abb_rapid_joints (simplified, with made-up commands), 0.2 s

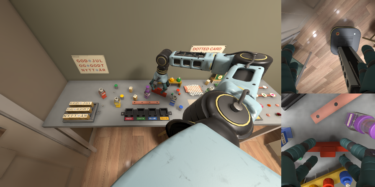R joints 101 98 -115 110 83 -77 -2, 354 -476 79, 0 0 -100, 97 24 0, 41, tips 19 -29 131, 19 28 131, -19 28 131, -19 -28 131. L joints 149 81 -118 141 120 -103 151, 282 258 297, 0 0 -100, 0 -100 0, 112, tips 19 66 131, 19 -66 131, -19 -66 131, -19 66 131. Torso joints 697. Base. Head -46 50. Camera 106 -56 593, 45 -46 -77, -71 -70 0
T_ROB_R: MoveAbsJ [101.3,98.5,-115.3,109.6,83.4,-77.2,-1.8], v10, fine, tool0;
T_ROB_R: g_MoveTo 40.7;
T_ROB_R: Set_thumb [18.7,-28.7,131.4];
T_ROB_R: Set_index [18.6,28.3,131.0];
T_ROB_R: Set_middle [-18.6,28.5,131.3];
T_ROB_R: Set_ring [-18.6,-28.0,130.9];
T_ROB_L: MoveAbsJ [149.1,81.0,-117.5,140.6,119.8,-102.8,150.9], v10, fine, tool0;
T_ROB_L: g_MoveTo 111.7;
T_ROB_L: Set_thumb [18.6,66.1,131.1];
T_ROB_L: Set_index [18.6,-66.1,131.0];
T_ROB_L: Set_middle [-18.6,-66.1,131.0];
T_ROB_L: Set_ring [-18.6,66.1,131.0];
Set_torso [696.8];
Set_base [0.0,0.0,0.0];
Set_head [-45.5,50.0];

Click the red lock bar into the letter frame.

T_ROB_R: MoveAbsJ [99.5,97.3,-117.1,108.5,82.9,-73.6,-1.6], v80, fine, tool0;
T_ROB_R: g_MoveTo 41.9;
T_ROB_R: Set_thumb [18.7,-29.2,131.3];
T_ROB_R: Set_index [18.6,29.1,131.0];
T_ROB_R: Set_middle [-18.6,29.5,131.3];
T_ROB_R: Set_ring [-18.6,-28.9,130.9];
Set_base [0.3,0.0,0.0];
